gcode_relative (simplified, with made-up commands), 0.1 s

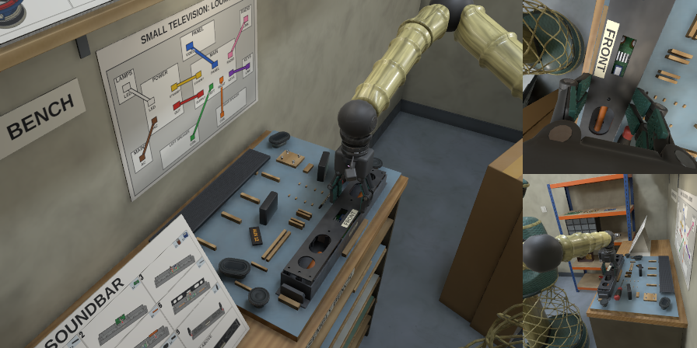R 580 -207 91, -5 4 -100, 93 -36 -6, 68. Base. Camera 631 727 897, 15 -77 -62, -98 -18 -1

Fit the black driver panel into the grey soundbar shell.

G91 G1 X-1.1 Y-1.3 Z-0.7 A0.0 B0.0 C0.0 S58.6
